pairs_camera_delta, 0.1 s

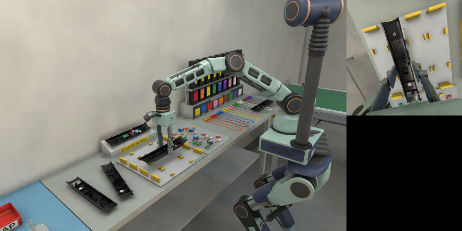R -36 146 1173, 5 93 37, -73 -22 64, 48. Base. Camera 1448, -3 -93 -37

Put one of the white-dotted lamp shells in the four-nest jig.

position x=+2 y=+16 z=+3 rotation rx=-0.2 ry=-0.6 rz=+0.2 grip=-10 | base forward=+0 left=+0 turn_left=+0.0
